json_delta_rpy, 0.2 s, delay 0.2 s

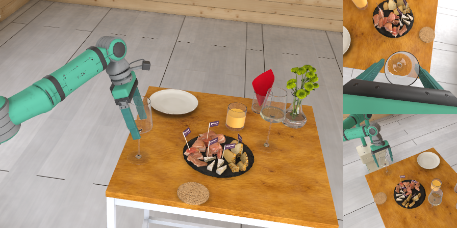R 650 -41 133, 33 1 -94, 2 -100 0, 110. Camera 890 -1246 947, -10 84 -53, 99 15 6

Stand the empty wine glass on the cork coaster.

{"arm": {"grip": 0.77}}
